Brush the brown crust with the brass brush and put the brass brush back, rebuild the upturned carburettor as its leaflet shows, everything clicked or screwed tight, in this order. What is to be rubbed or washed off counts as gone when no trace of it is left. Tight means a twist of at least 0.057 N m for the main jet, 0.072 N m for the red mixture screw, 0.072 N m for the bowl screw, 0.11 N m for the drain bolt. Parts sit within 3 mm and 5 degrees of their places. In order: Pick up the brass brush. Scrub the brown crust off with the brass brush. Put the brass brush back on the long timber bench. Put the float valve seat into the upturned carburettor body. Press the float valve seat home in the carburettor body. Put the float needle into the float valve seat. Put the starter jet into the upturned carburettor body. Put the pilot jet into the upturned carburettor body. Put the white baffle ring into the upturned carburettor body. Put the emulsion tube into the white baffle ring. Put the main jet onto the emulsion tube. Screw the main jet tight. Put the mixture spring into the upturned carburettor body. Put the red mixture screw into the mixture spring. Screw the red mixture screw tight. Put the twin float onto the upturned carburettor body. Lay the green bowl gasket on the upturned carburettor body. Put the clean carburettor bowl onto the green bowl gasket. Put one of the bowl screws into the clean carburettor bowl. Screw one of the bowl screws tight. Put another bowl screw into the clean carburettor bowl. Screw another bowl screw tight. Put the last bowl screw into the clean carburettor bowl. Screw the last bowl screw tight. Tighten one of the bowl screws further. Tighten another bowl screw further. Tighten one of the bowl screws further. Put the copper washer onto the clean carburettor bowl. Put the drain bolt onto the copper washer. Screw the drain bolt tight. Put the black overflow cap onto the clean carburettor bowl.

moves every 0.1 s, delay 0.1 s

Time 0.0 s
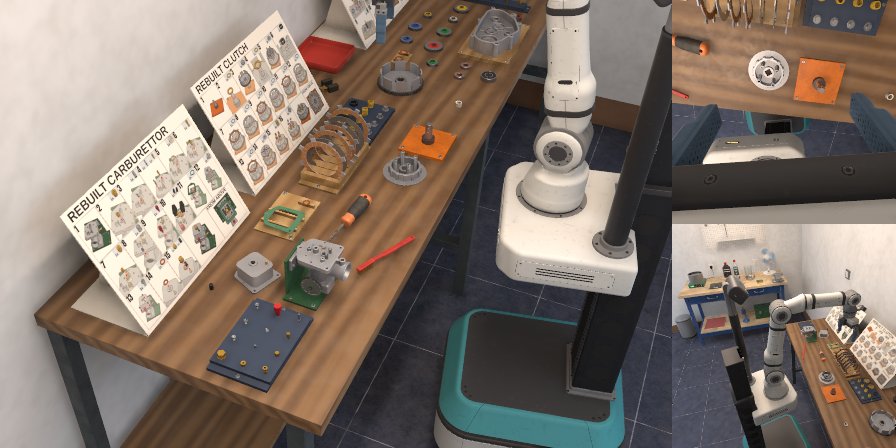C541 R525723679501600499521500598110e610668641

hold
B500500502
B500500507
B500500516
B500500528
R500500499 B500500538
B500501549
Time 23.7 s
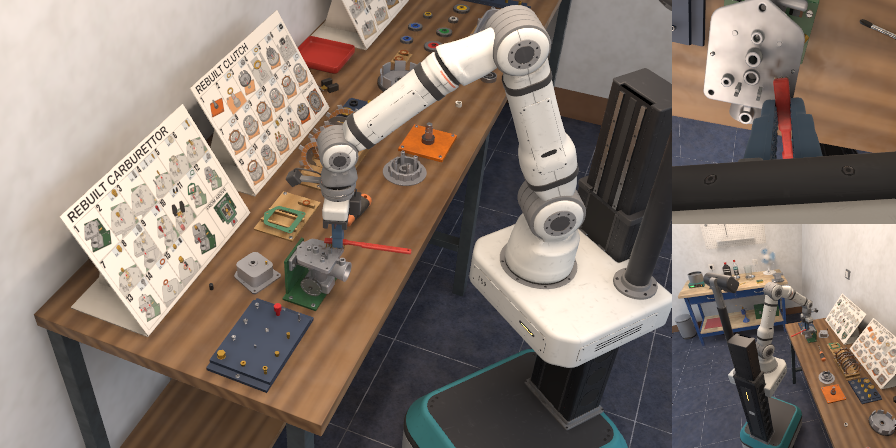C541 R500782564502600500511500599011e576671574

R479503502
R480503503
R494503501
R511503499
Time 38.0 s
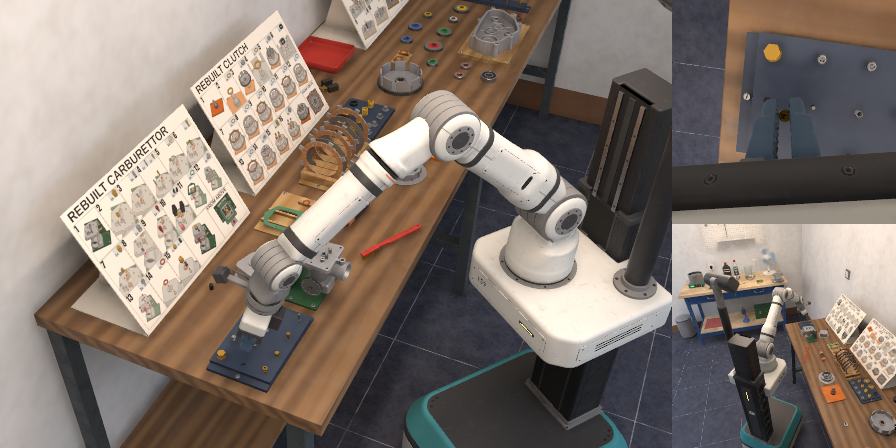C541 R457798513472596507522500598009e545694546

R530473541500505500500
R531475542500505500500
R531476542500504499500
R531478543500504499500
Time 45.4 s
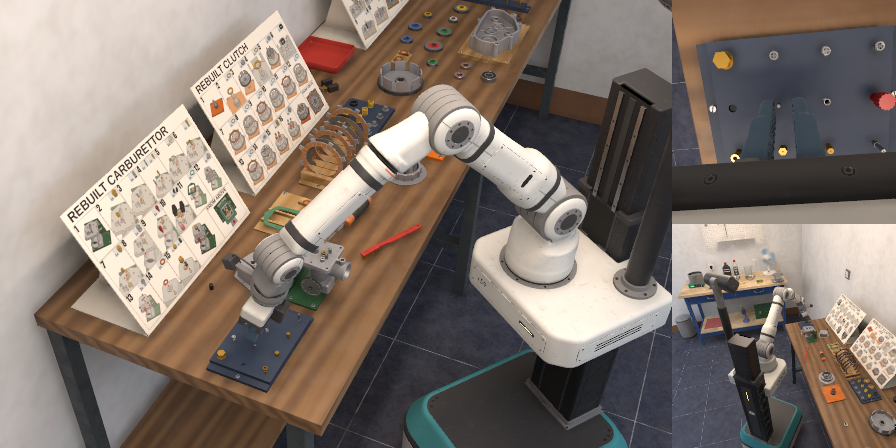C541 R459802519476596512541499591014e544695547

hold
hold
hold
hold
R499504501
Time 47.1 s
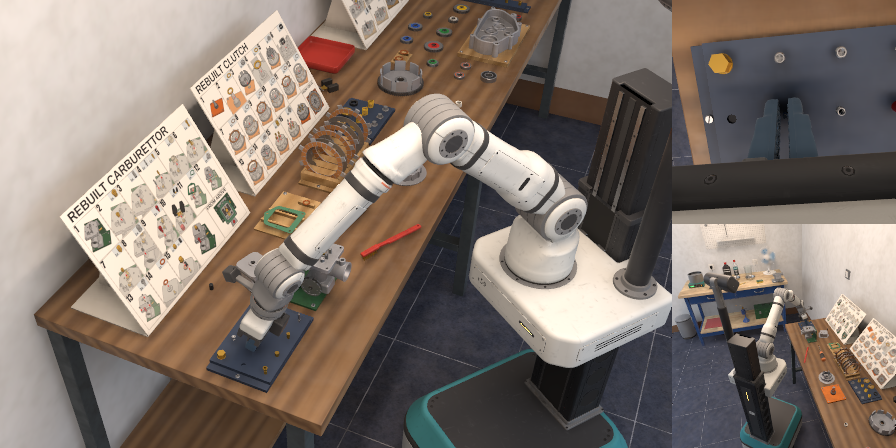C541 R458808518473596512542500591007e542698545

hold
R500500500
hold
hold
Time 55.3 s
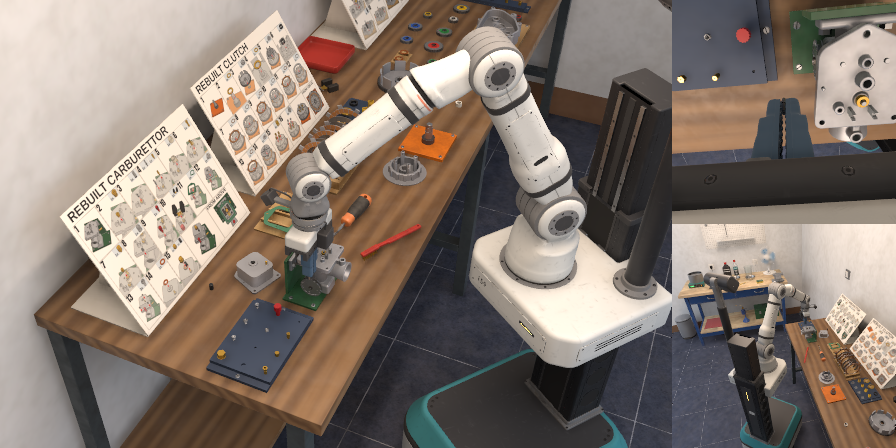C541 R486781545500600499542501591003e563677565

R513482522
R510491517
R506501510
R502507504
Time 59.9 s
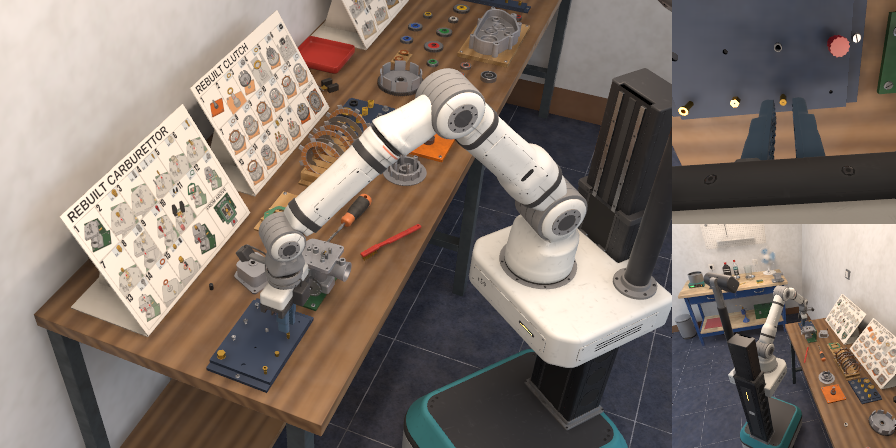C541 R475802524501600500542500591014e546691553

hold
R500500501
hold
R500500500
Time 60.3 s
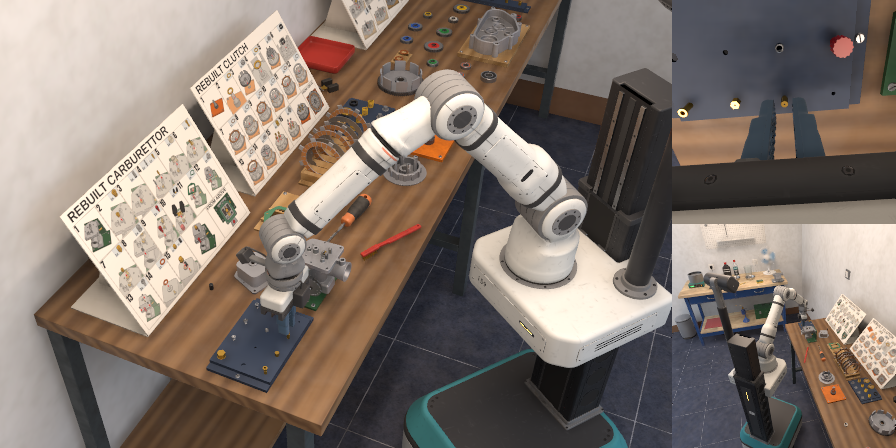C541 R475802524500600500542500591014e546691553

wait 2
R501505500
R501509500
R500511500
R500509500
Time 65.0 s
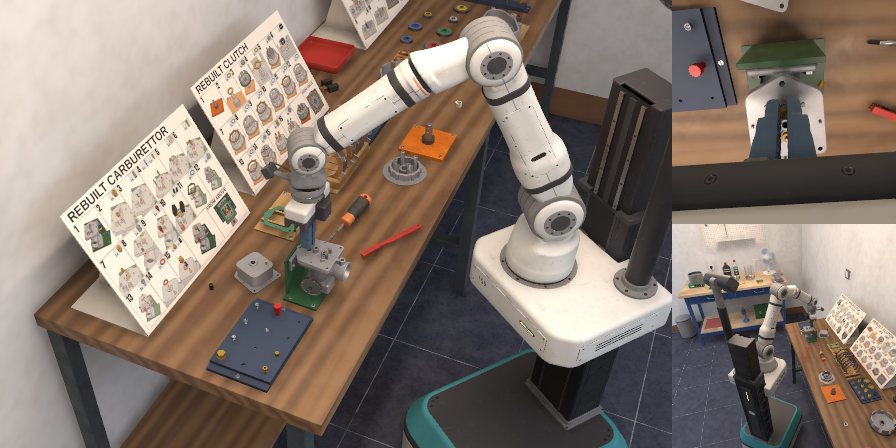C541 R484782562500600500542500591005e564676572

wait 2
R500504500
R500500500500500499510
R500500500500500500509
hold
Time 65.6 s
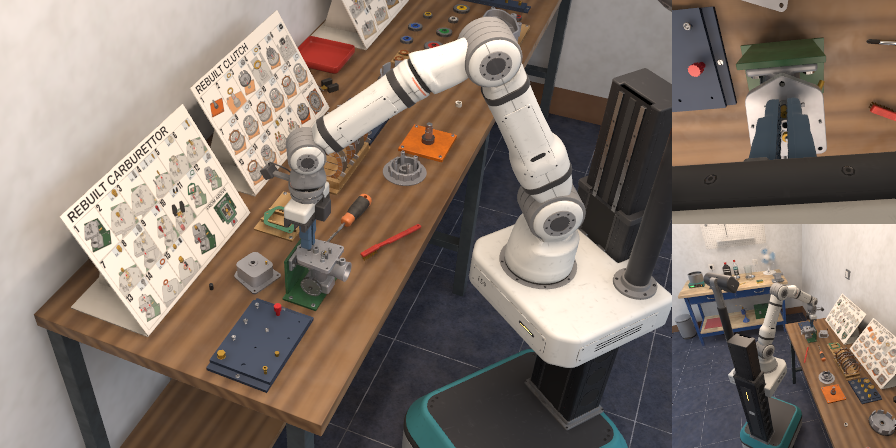C541 R484782562501600500542500591005e564676572

R500499500
hold
hold
hold
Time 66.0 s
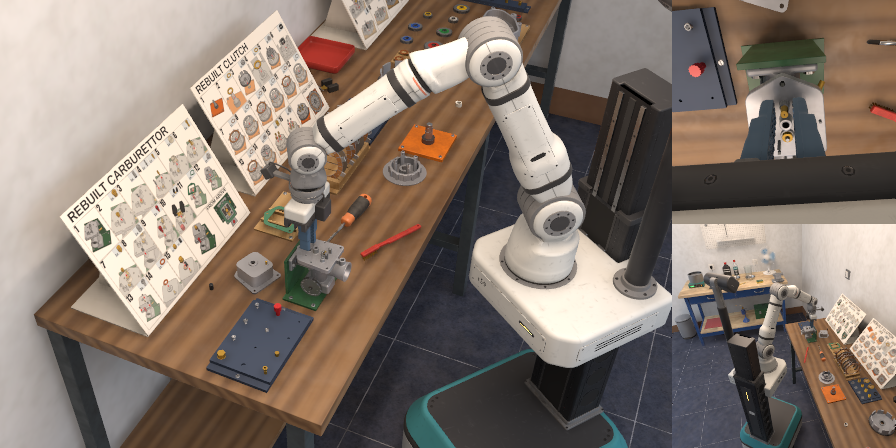C541 R484782562500600500542500591014e564676572

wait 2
R500494500
R501488502500500500516
R506487510
R512489521
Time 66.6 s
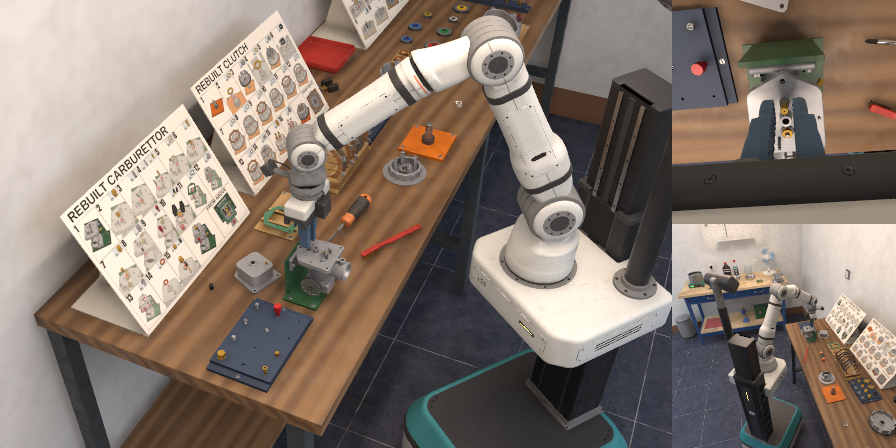C541 R484780562500600500542500591014e565676572

R519492534500501500500
R524495544
R527497548
R527498549
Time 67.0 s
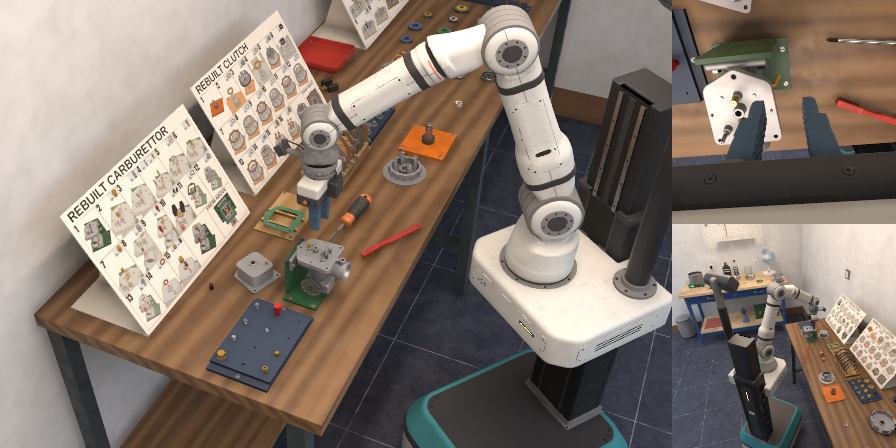C541 R492776575500600499543501590030e573672577

R527500549501501499500
R528501550
R527501550
R528501549
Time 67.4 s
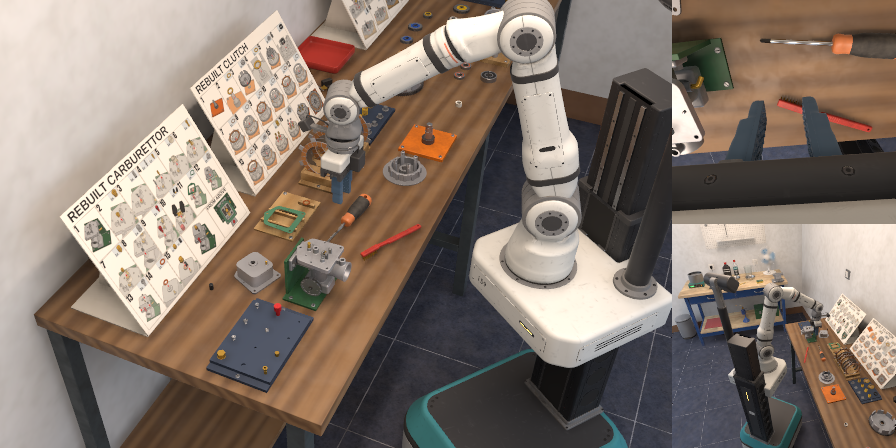C541 R503776596500600499543501590030e582670582

R528502549
R527502550
R527503550501501500500
R527503550
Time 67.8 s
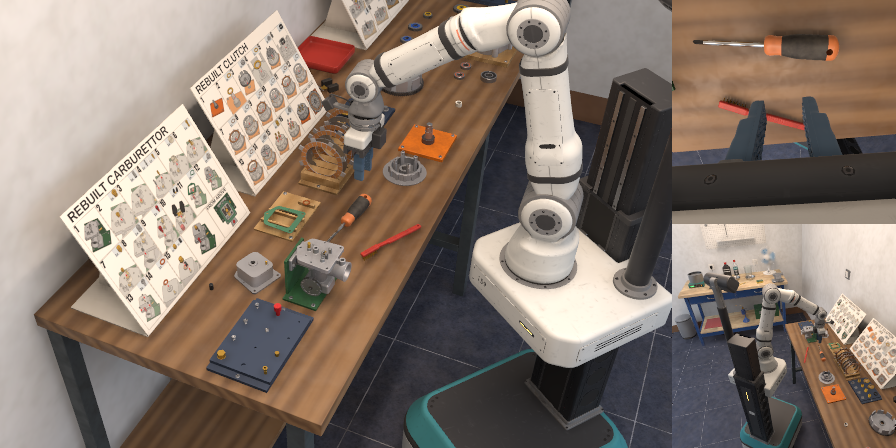C541 R514777617500600499543501590030e587669586

R527503549
R527504549
R527505550
R528505550
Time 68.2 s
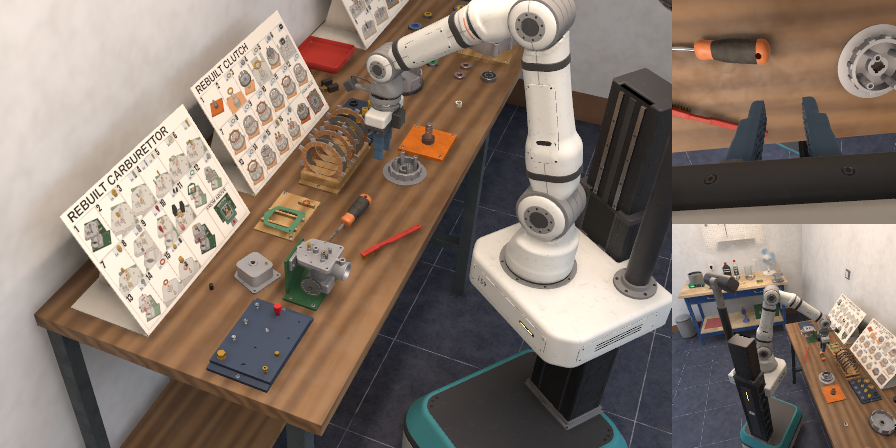C541 R526778637499600499544501590030e589669591

R527505550
R527505550
R527506550501501499500
R527506550
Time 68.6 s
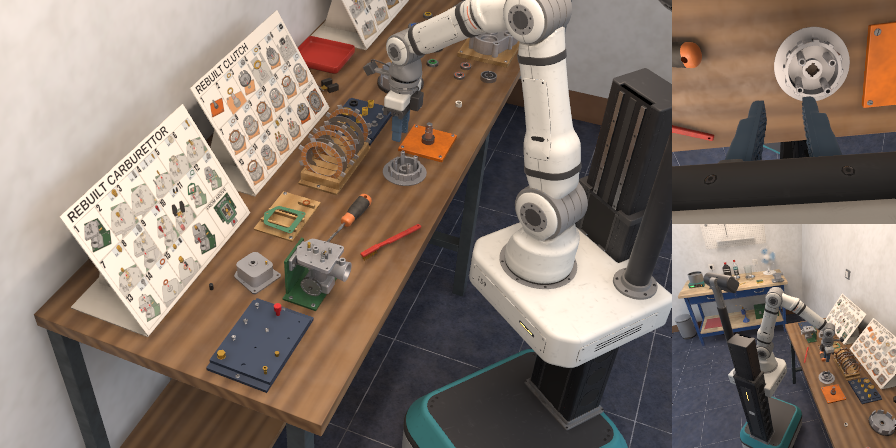C541 R537780658499600499544501590030e588671599

R527507550
R527507550
R527508550
R527508550
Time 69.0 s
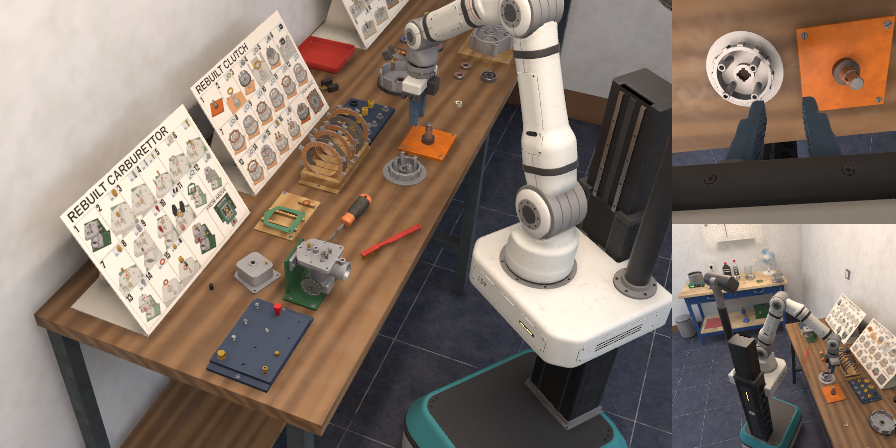C541 R548783678500600499545501589030e588674611

R527509549
R527509549
R527510549501501499500
R526511549
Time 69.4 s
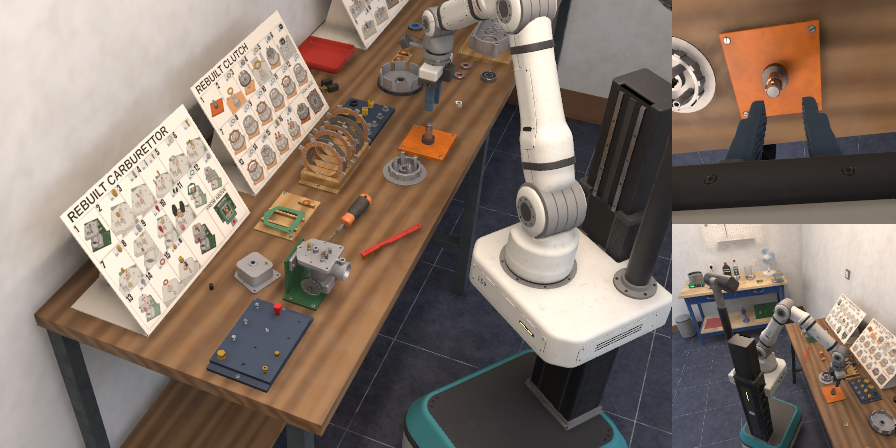C541 R559786699500600499545501589030e589680625

R526513549
R526514548
R526516547501501500500
R526517546
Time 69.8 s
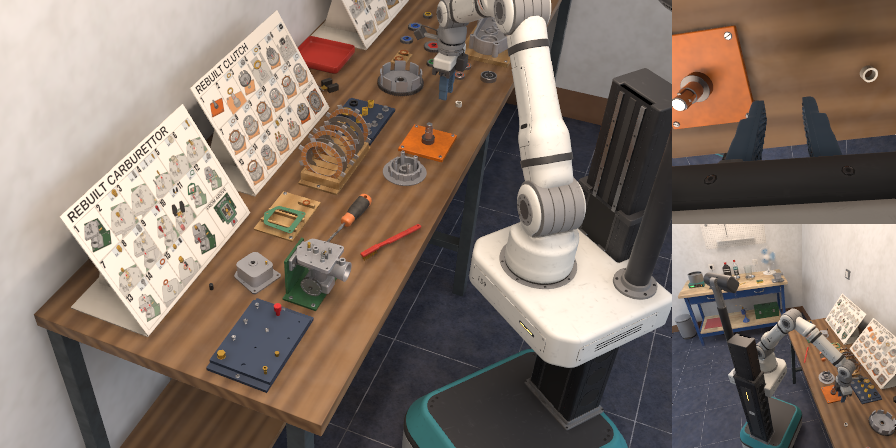C541 R570791719500600499546501589030e591690640

R525520544
R522523540
R516524531
R510523520501501500500
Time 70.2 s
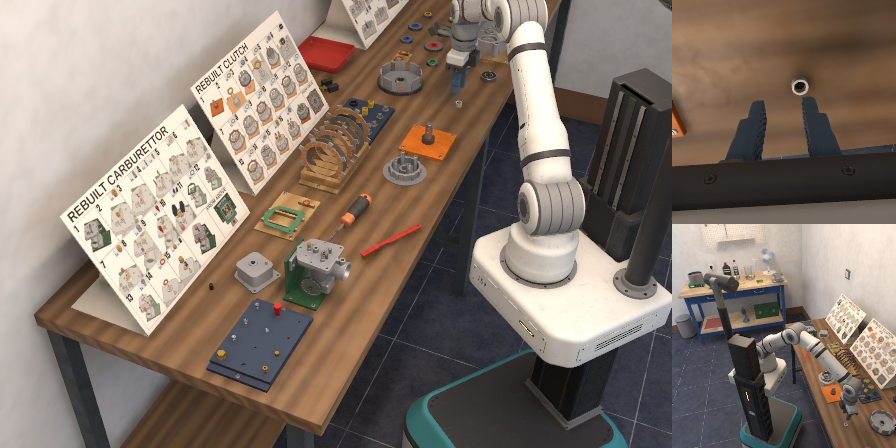C541 R581800738500600499546501589030e595703654

R505517510
R502510504
R500504501
hold
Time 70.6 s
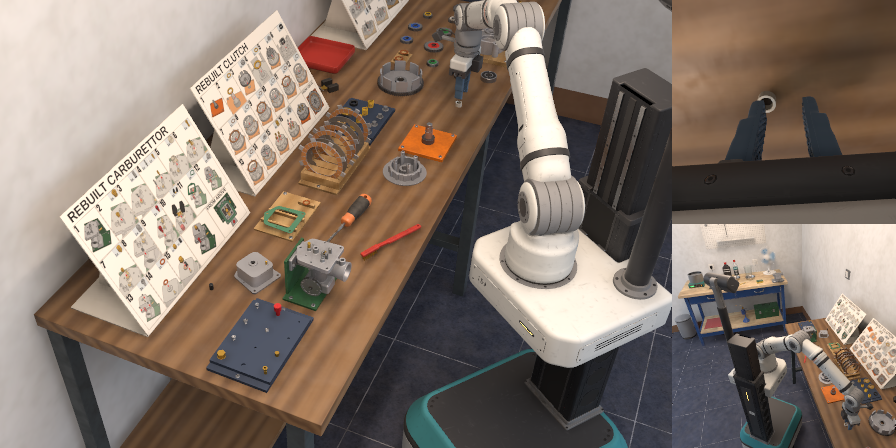C541 R584807743500600500547500588030e596710659

hold
hold
hold
R498502496
R497504492
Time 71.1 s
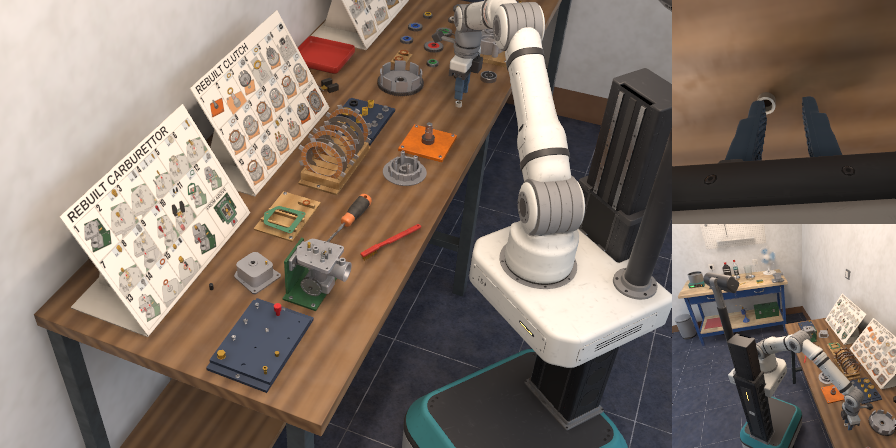C541 R584807743500600500547500588030e596710659

R496505490
R496506491
R497509494
R499510498
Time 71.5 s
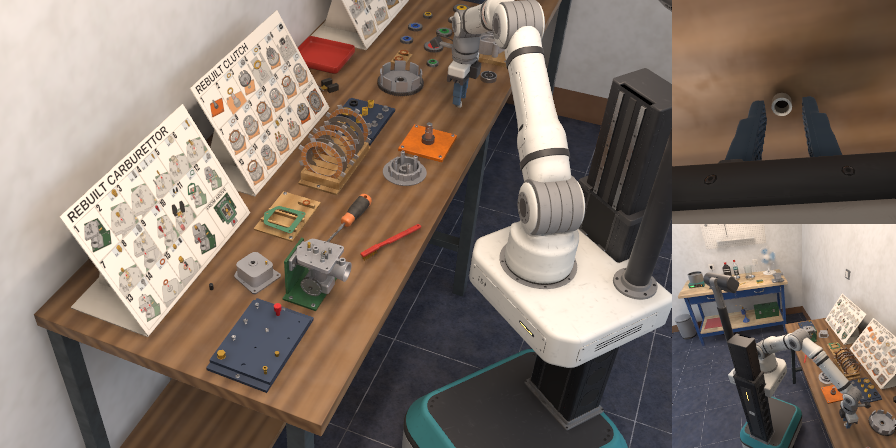C541 R582810739500600500547500588030e595708658

R500507500
hold
R500500500
R500500500500500500493
hold
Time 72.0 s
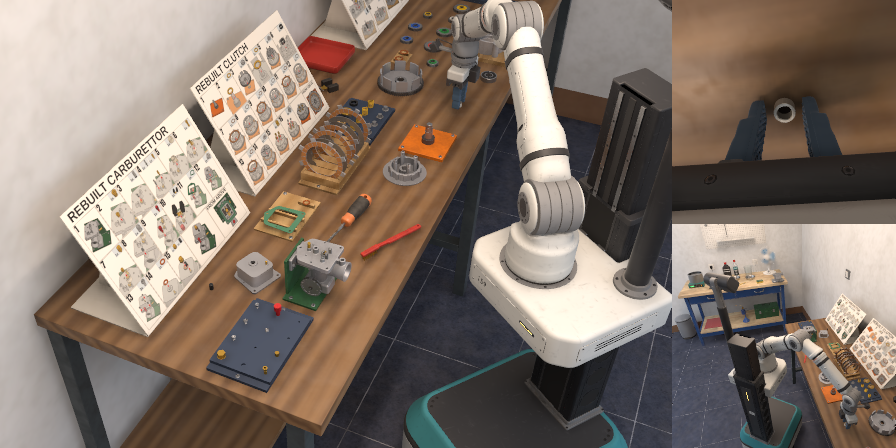C541 R582812739500600500547500588030e595709658

hold
R500500500500500500493
R500500500500500500493
R500500500500500500493
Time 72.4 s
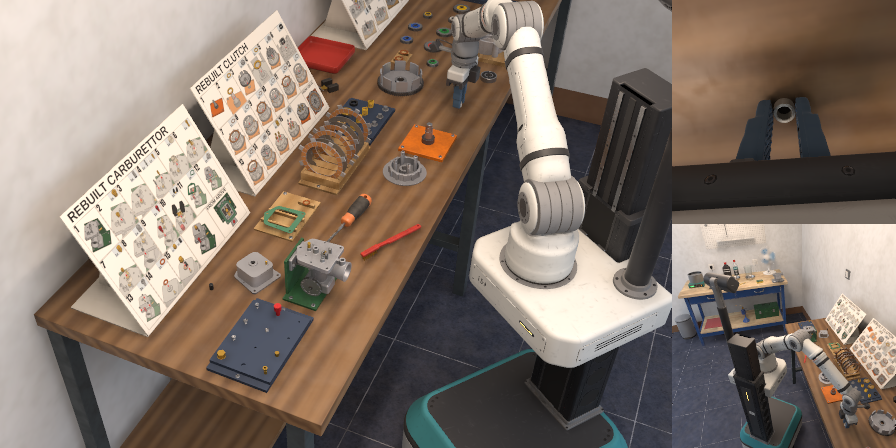C541 R582812739500600500547500588018e595709658

hold
hold
R500500500500500500493
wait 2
R500496500
R500491499
R499484497
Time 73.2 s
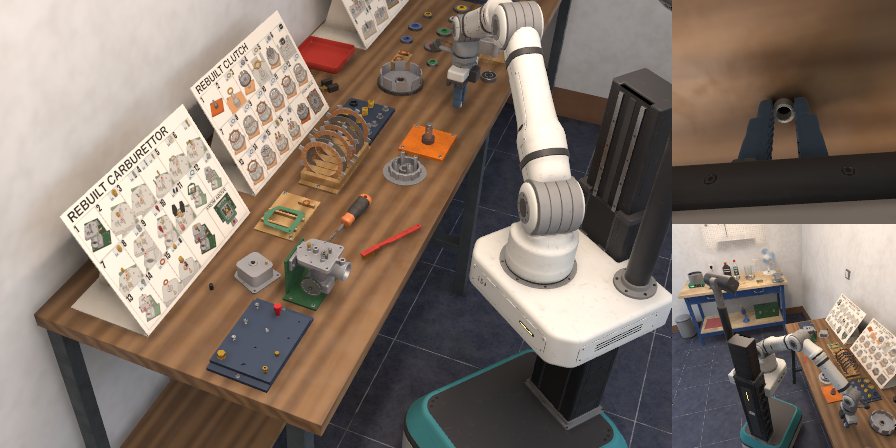C541 R582812739500600500547500588017e595709658

R496479494
R491471485
R486467473499499500500
R481467463
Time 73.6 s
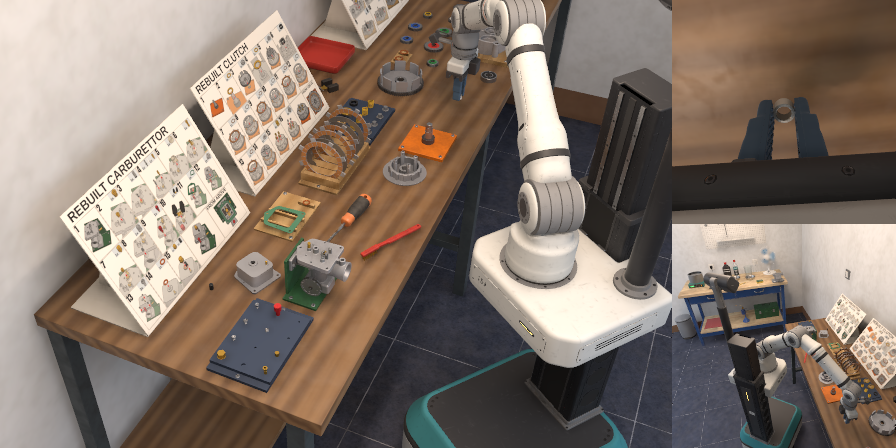C541 R580804736500600500547500588017e595703654

R477472458
R476477455
R475480454500499500500
R475483453
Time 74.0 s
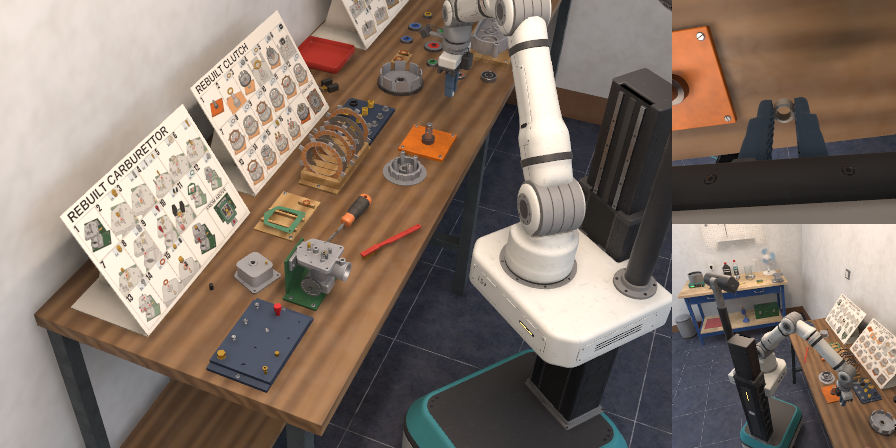C541 R572791720500600500546500589017e592689639

R474485452
R474487452
R474488452
R474489452499499500500
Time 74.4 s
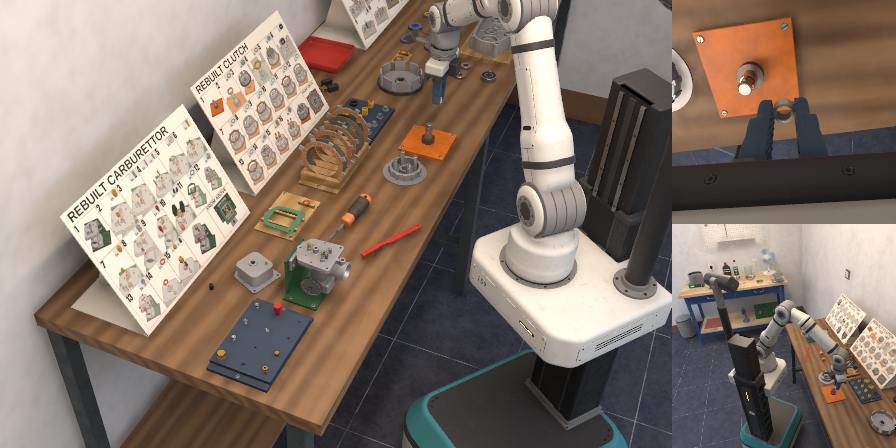C541 R561785700500600501546499589017e590679624

R474490452
R474491452
R474492451
R474493451
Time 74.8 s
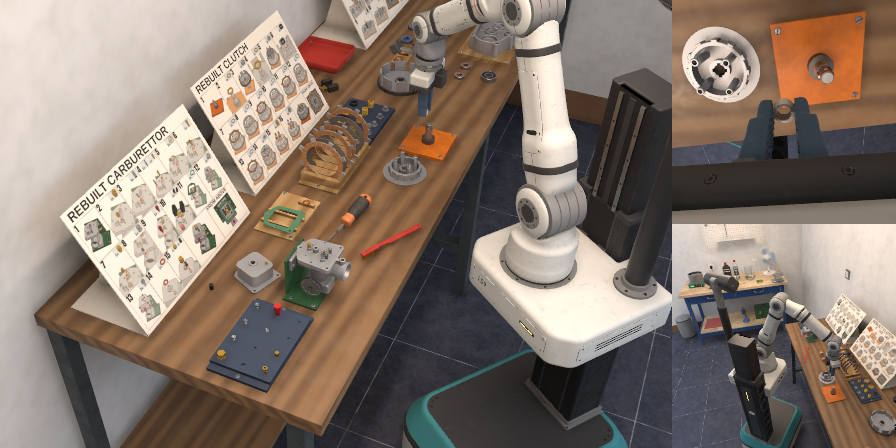C541 R551780679501600501545499589017e589673609

R474493451
R473494451
R473494451499499501500
R473495451
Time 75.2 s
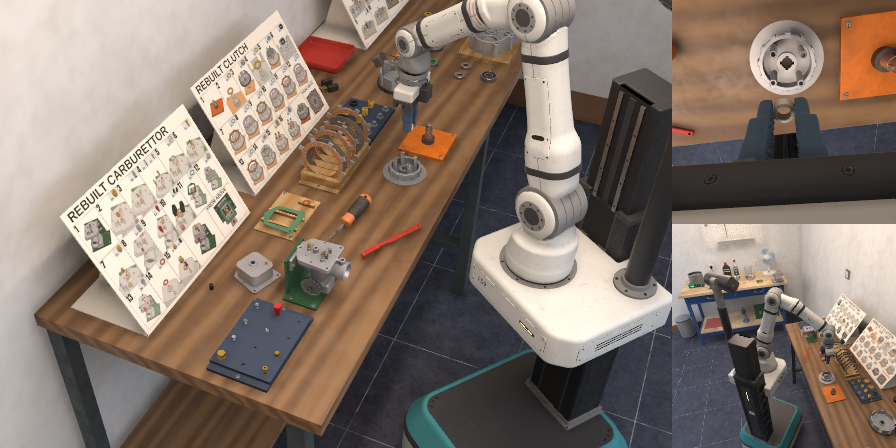C541 R540778658501600501545499589017e590670597

R473495451
R473496451
R473496451
R473496451
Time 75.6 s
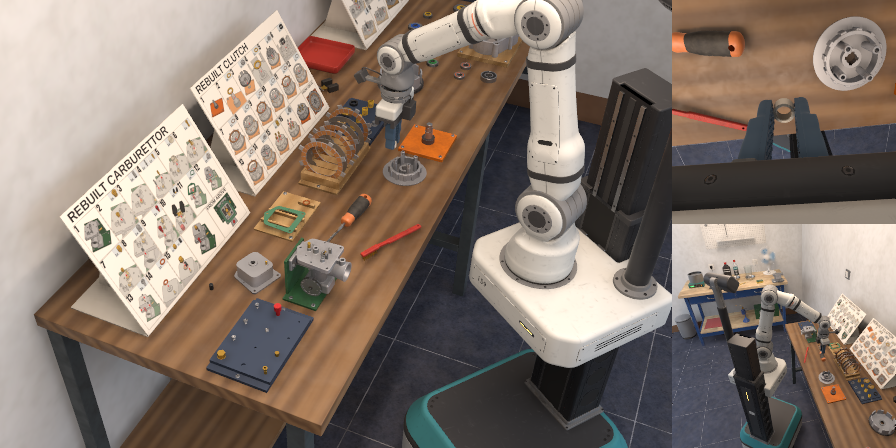C541 R529776638500600501544499590017e592668589

R473496451
R473497451499499500500
R472498451
R472499450
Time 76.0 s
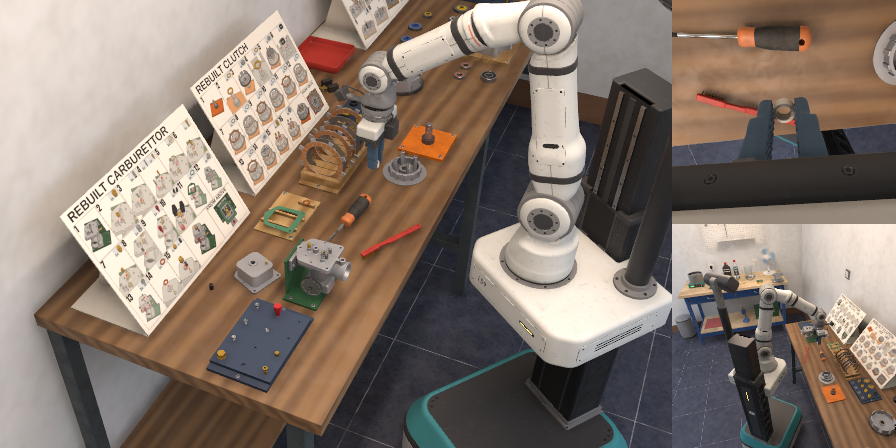C541 R518774617501600501544499590017e591668584

R473499450
R473499450
R472500451499499501500
R472501450
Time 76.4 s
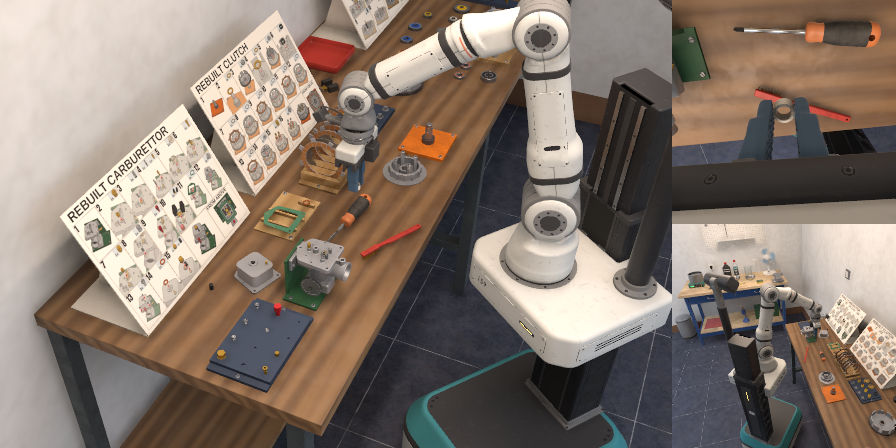C541 R508774596501600501544499590017e587669581

R472501450
R472503451
R473504452499499500500
R477506458
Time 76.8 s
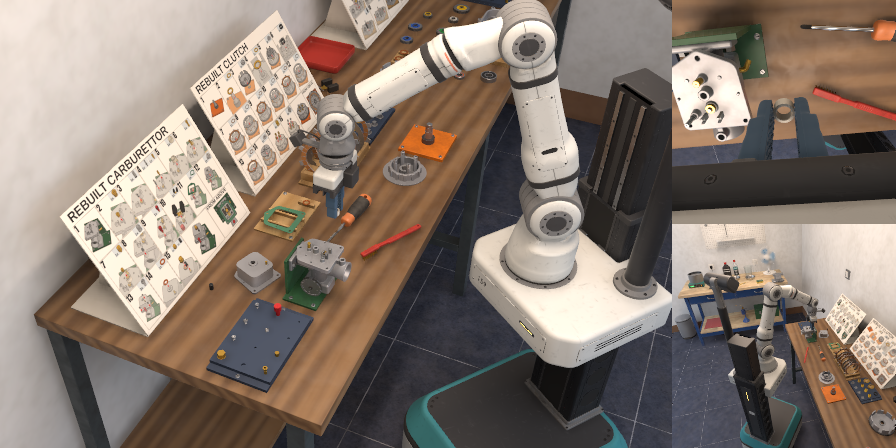C541 R497774576500600501543499590017e578671577

R481507465
R487509478
R494511489
R498507497
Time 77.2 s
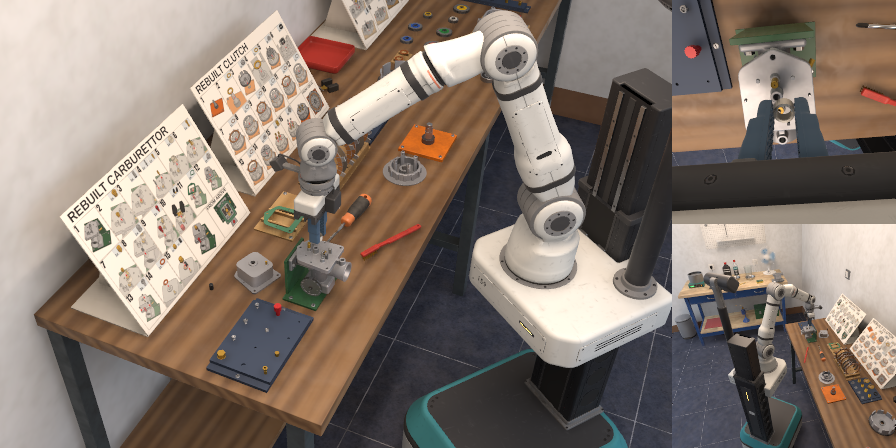C541 R489777561501600500542499591017e570674572

R500502500500499500500
R499500500
hold
R500500500
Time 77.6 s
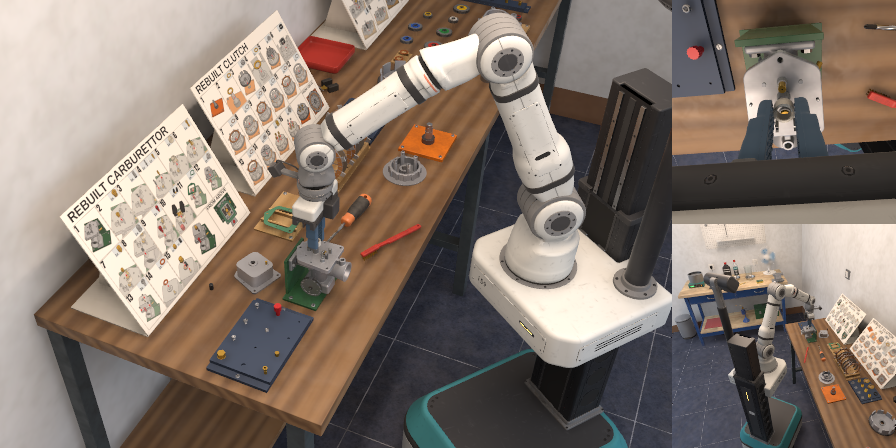C541 R488779560501600500541500591017e568674572

hold
hold
hold
hold
R500502500
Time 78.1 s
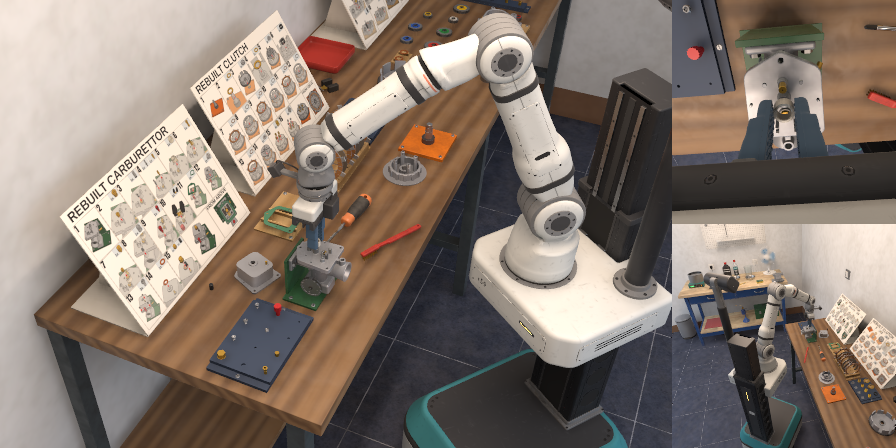C541 R488779560501600500541500591017e568674572

R500504500
R500505500
R500505500
R500506500
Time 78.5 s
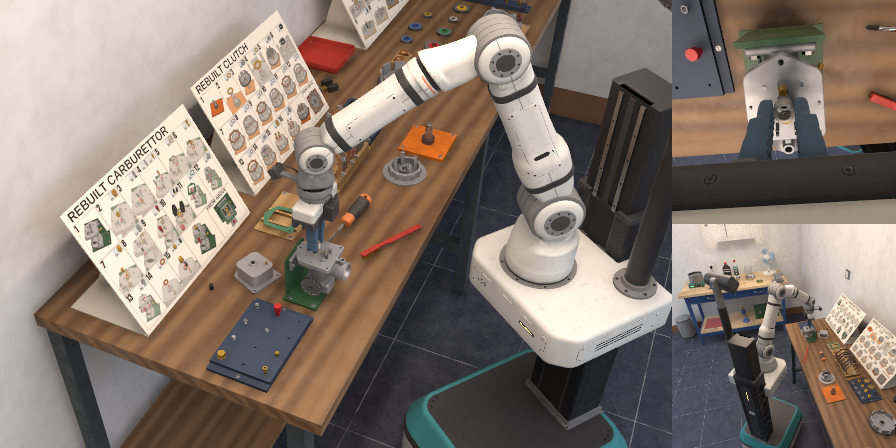C541 R488781560501600500541500591017e568675572

R500506500
R500506500
R500506500
R500505500
